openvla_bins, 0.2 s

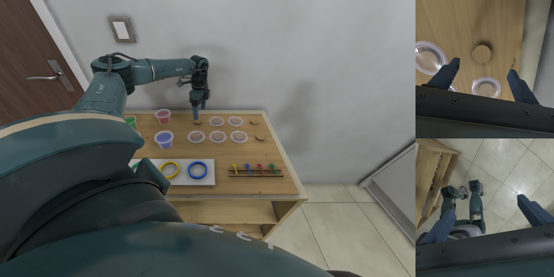R 366 154 17, 0 73 68, 71 48 -52, 110. L -38 -128 708, -2 73 68, 33 -64 70, 85. Base. Head 45 43. Camera 461, 0 -73 -68

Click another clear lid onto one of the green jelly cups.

128 128 128 128 128 128 255 164 132 129 128 110 110 197 128 128 128 128 128
